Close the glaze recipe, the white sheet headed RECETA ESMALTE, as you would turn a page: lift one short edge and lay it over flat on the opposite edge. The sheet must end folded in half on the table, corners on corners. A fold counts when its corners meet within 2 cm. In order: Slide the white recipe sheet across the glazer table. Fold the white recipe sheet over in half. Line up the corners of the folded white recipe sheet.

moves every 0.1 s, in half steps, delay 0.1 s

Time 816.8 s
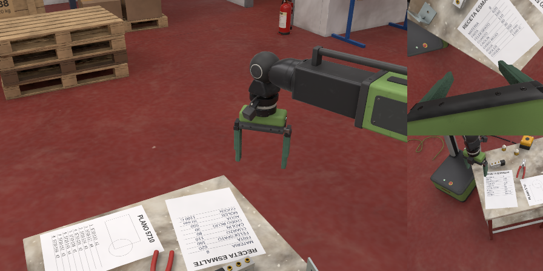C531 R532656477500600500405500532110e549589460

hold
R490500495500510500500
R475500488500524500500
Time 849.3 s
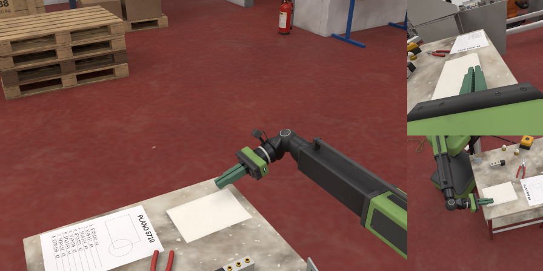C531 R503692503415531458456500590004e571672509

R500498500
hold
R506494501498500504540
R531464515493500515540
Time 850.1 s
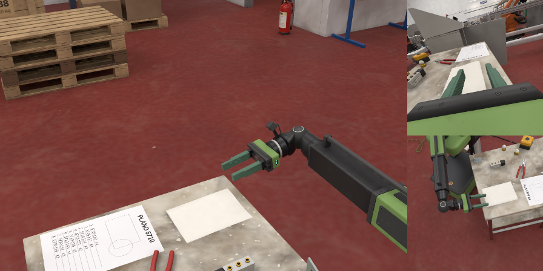C531 R513682508411515456456500590059e580672513

R590434546488500525540
R565454532491500517529
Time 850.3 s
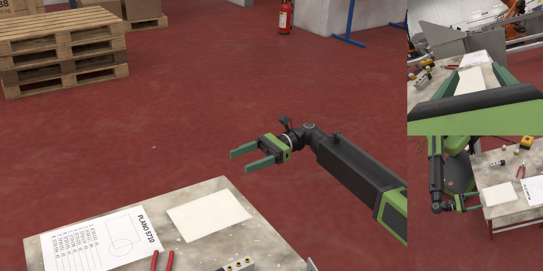C531 R521676512410507456456500590088e588672517

hold
hold
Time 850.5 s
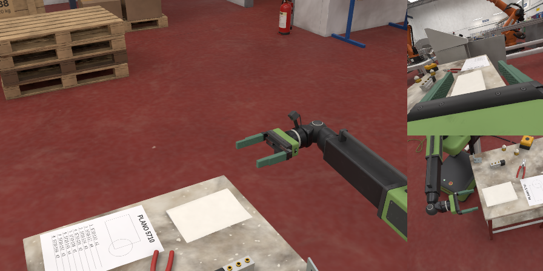C531 R527673515410501456456500590110e594672520

R502496502498500502500
hold
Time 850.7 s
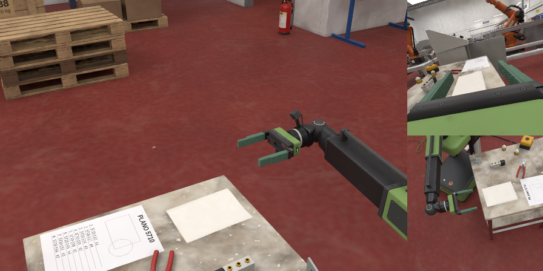C531 R527672515410501456456500590110e595672521

hold
hold
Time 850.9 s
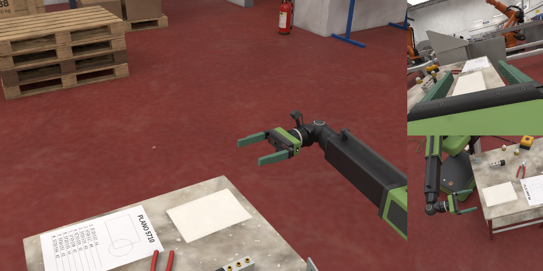C531 R527672515410500456456500590110e595672521

hold
hold
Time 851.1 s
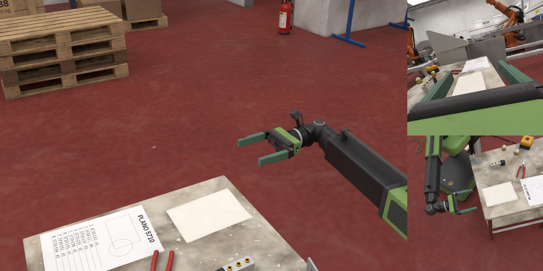C531 R527672515410500456456500590110e595672521

hold
hold
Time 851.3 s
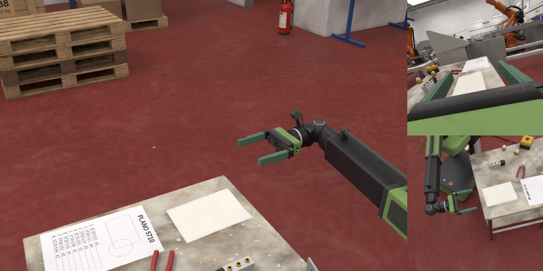C531 R527672515410500456456500590110e595672521

done
